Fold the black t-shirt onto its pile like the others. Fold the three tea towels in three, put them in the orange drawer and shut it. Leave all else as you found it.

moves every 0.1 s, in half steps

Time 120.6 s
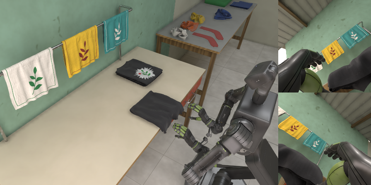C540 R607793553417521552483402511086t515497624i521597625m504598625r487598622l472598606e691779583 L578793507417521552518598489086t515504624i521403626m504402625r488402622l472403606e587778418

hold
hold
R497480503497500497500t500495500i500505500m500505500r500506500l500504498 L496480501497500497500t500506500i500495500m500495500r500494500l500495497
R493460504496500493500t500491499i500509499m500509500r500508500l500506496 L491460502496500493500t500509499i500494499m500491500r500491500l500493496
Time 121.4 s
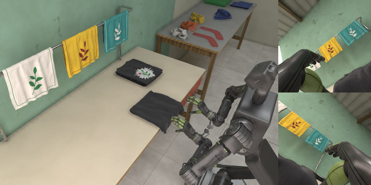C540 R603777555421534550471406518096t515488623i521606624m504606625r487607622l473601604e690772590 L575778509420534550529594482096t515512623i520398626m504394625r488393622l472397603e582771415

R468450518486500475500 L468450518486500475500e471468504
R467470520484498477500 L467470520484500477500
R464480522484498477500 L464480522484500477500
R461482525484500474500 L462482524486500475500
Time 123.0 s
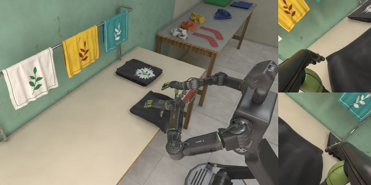C540 R567769577474595517419469551096t515488623i521606624m504607625r487607622l473601604e663749597 L539770531474595516581530449096t515512623i520398625m504394625r488393622l472396602e563747435

R456516526484500477500 L458516528486500475500
R458522525486500475500 L458522525484500477500
R465534521484500477500 L465532521485500478500
R474544516487500480500 L472544517487500480500
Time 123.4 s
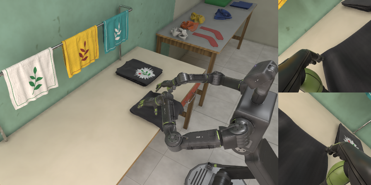C540 R559775582493600504416492553096t515488623i521606624m504607625r487607622l473601604e654746593 L530776537493600504584508447096t515512623i520398625m504394625r488393622l472396602e562744445

R487544509492500485500 L484544509492500485500e503502527
R496536504496500493500 L494538503496500493500e502504511
R501524499 L501524499
R501512499 L504514499
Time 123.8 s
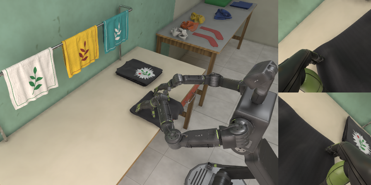C540 R557784583500600500415500553096t515488623i521606624m504607625r487607622l473601604e651748591 L528785538501600500585499447096t515512623i520398625m504394625r488393622l472396602e563745449

R501510499 L501512499
R503514500 L501514499
R503514500e501500501 L501512499
R503510500 L501508499
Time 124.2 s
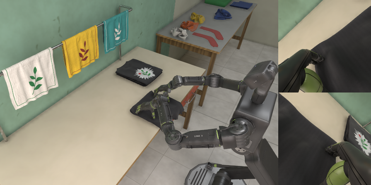C540 R557787583500600500415500553096t515488623i521606624m504606625r487607622l473601604e652748591 L528788538500600500585500447096t515512623i520398625m504394625r488393622l472396602e564746449

R501504499 L501504499
Li501495498
Rm499500501r500500499 Li501494498
hold
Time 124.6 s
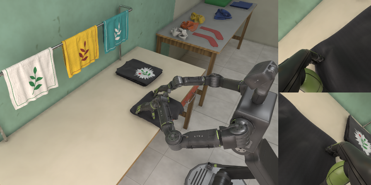C540 R557787583500600500415499553096t515488623i521606624m504606625r487606622l473601604e652748591 L528788538500600500585500447096t515512623i521397625m504394625r488393622l472396602e564747448

Rr501501499 Li501494498
R501504499 L501502499i500497499m500500501
R503506500t501500500 L501504499i500499500
Rr500500501 Li500502501
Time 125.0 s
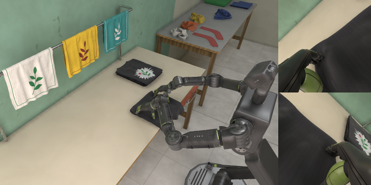C540 R557787583499600501415499553096t515488623i521606624m504606626r488607621l473601604e652748591 L528788538500600500585500447096t515512623i521392624m504393625r488393622l472396602e564747448

Ri501499500 Lm500501500
hold
hold
Rm500500499 Lt501499500
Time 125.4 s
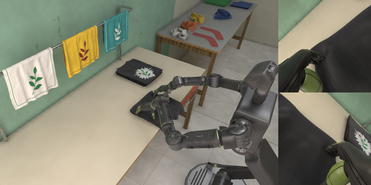C540 R557787583499600501415499553096t515487623i521606624m504606626r488607622l473601604e652749591 L528788538500600500585501447096t515513623i521395624m504394625r488393622l472396602e564747448

B500496500
Rm501501500 B500488500
L503502503 B500477500
R507504507i499500500 B500466500
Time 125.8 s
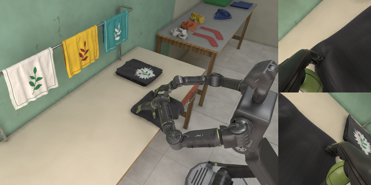C540 R558787586500600501415499553096t516487623i522606624m505607625r488607622l473601604e654749595 L530789541500600501585501447096t515512623i521395624m503393625r488393622l472396602e566747453

Rm499500500 Li500499500 B499456500
Rt499501500i499499500 B499449500
Ri500498500 B499444501
Ri500497501m498499501 Lt501499500 B500439501
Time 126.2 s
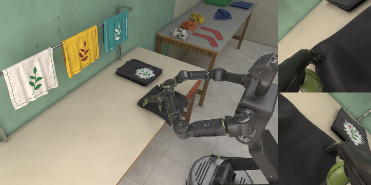C540 R571787605499600501415499553096t516488623i521605624m505607625r488607622l473601604e666749613 L542789560500600500585501447096t515512623i521394624m503393625r488393622l472396602e578747471

Rt499501500i500496502 Lm501501501 B500438501
Rt499502500i500495502 Lt502498500 B499439500
Ri500494502 Lt502498500 B499441500
Rt499503500 Lt502497500 B499444500
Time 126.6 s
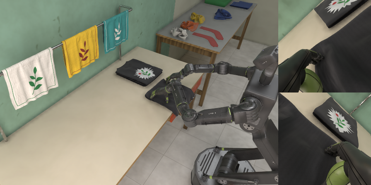C540 R585787628499600500415499553096t516489623i521601625m504606626r488607622l473601604e680749636 L557789583499600500585501447096t516510623i521394624m504393626r488393622l472396602e593747494

Ri500496501m498500500 Lm501502500 B500450501
Rt499503500 Lt501498501 B500458501
Lm502502500 B500467500
Rt500502501m499501500 Lt500499501 B499477500
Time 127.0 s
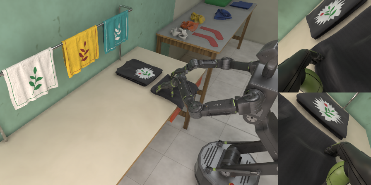C540 R595787645499600500415499552096t515492623i521600626m504605626r488607622l473602604e690749653 L567789600499600500585501447096t516508623i521394624m504394625r488393622l472396602e603747510

Ri499498500 B500488500
hold
Rm499501500 Lm500501500
Rt499500500
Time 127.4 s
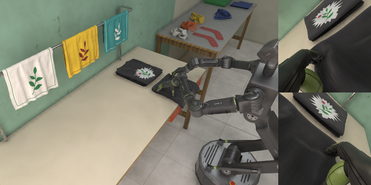C540 R596787647499600501415499553096t515492623i520600625m503606625r488607622l473602604e692749655 L568789602500600500585500447096t516508623i521394624m505394625r488393622l472396602e604747513

Rm500502500
Rt501501500i501498501
Rt501501500i501497501
Ri501496501m501502499 Lm499500501
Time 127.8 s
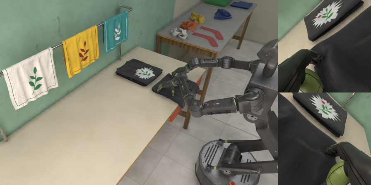C540 R596787647499600501415499553096t515492623i521599626m504606625r488607622l473602604e692749655 L569789602500600500585500447096t516508624i521394624m505394625r488393622l472396602e604747513

Lt499500500
hold
Rt501500500
R501498499500500500500t501503502i500496501m500498500r500497500l499497502 L501498499500500500500t499497501i500504501m499503500r500502500l500502501
R501486499t500511502i500488500m500487500r500488500l500490505 L501486499t499491502i500516502m499512500r500512500l500509505
R501470499499500499500t500509501i500490499 L501470499t500492501l500508504
R510450496500500500500t500510500i500494499m500487501r500489500l500496502 L509450492501500501500t500495500i500511500m500511500r500511500l500507503
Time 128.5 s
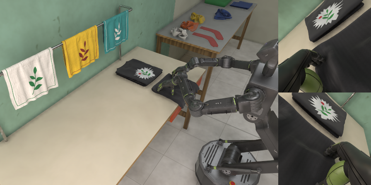C540 R596785647499600500415499553078t515500625i521589626m504596625r488597622l472594607e691747655 L568786602500600500585500447082t515502625i521407626m504403626r488403622l472403606e604746513

R522434491504500507500t500509500m500497500r500493500l500498501 L519432485504500507500t500498499i500502499r500504500l500505502
R535440485509500513500t501526499i500490500m500493500r500492500l500496501 L528436477508502515500t500497500i500501500m500504500r500504500l500502501
R543456482513500520500t500499500i500501500m500499500r500498500 L534454469512500522500m501500500r500505500l500501500
R546472482514500525500t499494499m500498500r500498500l500495501 L536472465516500523500t500483500i500509500m500504499r500508500l500503500
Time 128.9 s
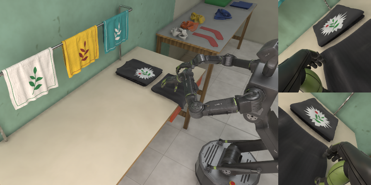C540 R603773645489599507416487552055t516517625i521583626m504589625r488589622l473589609e697746660 L573774598489599506584513447074t515498625i521410626m504409626r488409622l473409609e603744505

R546480482514500525500r500501500l500502500 L537480466516500523500t500498500i499500500m500501500r500501500l500499500
R546484482516500523500i500502500e546510518 L535486468514500525500t500488500i500506500m500505500e505512449
R546488482516500523500t500499500e545510516 L535488468516500526500t500506500i500496500m500500501e508512452
R548492481514500525500l500501500e545516511 L537492466516500526500m500499500e512516454
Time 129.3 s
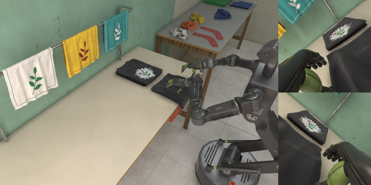C540 R612769641471594519420465550070t515504624i521590626m504589625r488589622l472591608e708749664 L580770591470594518579535450060t515488625i521415626m504412626r488410622l472408608e604747494

R548494481514500525500 L537494466514500525500m500499500
R548498481516500523500 L538498468514500525500
R548502481517500525500 L540502466516500523500
R551506478516500526500 L541508465516500523500
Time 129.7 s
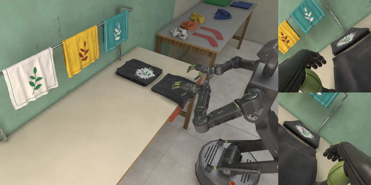C540 R622768638453583529429445544070t515505624i521589626m504589625r488590622l472592608e718754665 L588769584453583529571555456069t515495625i521411626m504411626r488410622l472408608e608752484

R552508477514500525500 L544510465514500525500
R552512477514500525500e543526493 L546514464516500526500
R551516478516502526500e541524492 L544516465516500526500e527526464
R551520478517502525500e540528488 L543520467516500526500e528524469
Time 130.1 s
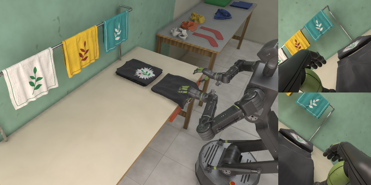C540 R633771633439569538442428537070t515505624i521589626m504589625r488590622l472591608e728760663 L597772576439569539558572463069t515495625i521411626m504411626r488410622l472408608e614759476

R549520477517500525500e540528485 L541520468516500526500
R545522478516500526500e537528485 L540524469514500525500
R542524481516500526500e533526483 L537526472516500526500
R539532483517500525500e526524481 L531534475516500526500
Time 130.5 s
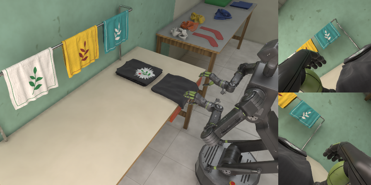C540 R642776629427551546457414527070t515505624i521589626m504589625r488590622l472591608e736766660 L605777570427551546543586473069t515495625i521411626m504411626r488410622l472408608e621765471

R535542485517500525500 L531542477516500526500
R532550484516500526500 L529550479517500525500
R530560486514500525500 L528560480516500523500
R525554486513500520500 L522556485513500520500
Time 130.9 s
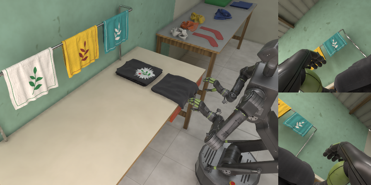C540 R649786625419530551475405516070t515505624i521589626m504589625r488590622l472591608e740772654 L612787565419530551526595484069t515495625i521411626m504411626r488410622l472408608e627772470

R517542489511500517500 L516542491511500517500
R509524495507500510500 L509524495
R503508500 L503508497500500503500
hold
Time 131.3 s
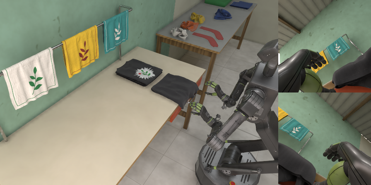C540 R652792624417520552483402511070t515505624i521589626m504589625r488590622l472591608e740776651 L614793564417521552518598489069t515495625i521411626m504411626r488410622l472408608e630775472

R500500500 L500498500500500500500
Rt500497500i500503500m500503500r500503500l500502499 Lt500504500i500496500m500496500r500497500l500497499
R497502503t500485499i500514499m500515500r500512500l500508496 L496500501t500508500i500493500m500493500r500493500l500494498
R493506507t500484498m500517500r500516500l500513494 L490502504501500501500
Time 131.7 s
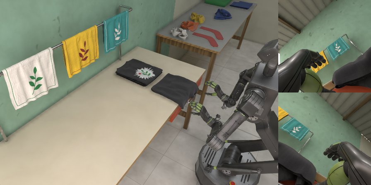C540 R651793624417521552482402511088t515496624i521598625m504598625r488597622l473594607e740776651 L614793564417521552517598489080t515501625i521406626m504406626r488405622l472405607e630775472

R487510512501500501500 L484502506e491498511
R481514515501500504500i500505499r500506499 L480502510501500501500
R478514517m500501500e480502499 L477504510501500501500
R478514517501500501500e479500500 L477504510500498503500
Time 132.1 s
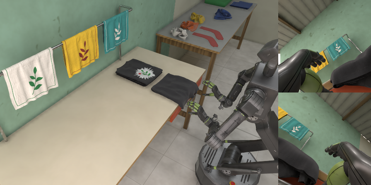C540 R647796628417518552485402510096t515488623i521606624m504606625r488606621l472604603e737777651 L609794566417519552516598490084t515503625i521404626m504404626r488403622l473404607e629775474

R477512516501500501500 L480502510
R477508516 L480500510501500501500
R475504517 L478500512
R475500517 L480500513
